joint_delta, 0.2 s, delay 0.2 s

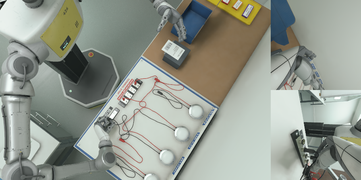R joints 51 75 -88 92 -29 77 -12, 435 -262 59, 10 81 -58, -98 17 6, 1, tips 18 38 122, 19 61 124, 7 49 67, -12 47 60. L joints 10 41 9 125 -110 49 -83, 546 187 329, 30 -95 9, -90 -25 35, 104, tips 9 10 133, 25 -112 135, 6 -113 135, -11 -113 131. Torso joints 767. Base. Camera 568 -260 1093, -7 19 -98, 90 43 2

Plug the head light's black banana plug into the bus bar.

R495494499494498498496499t500507498i501493497r500500500 B500500500
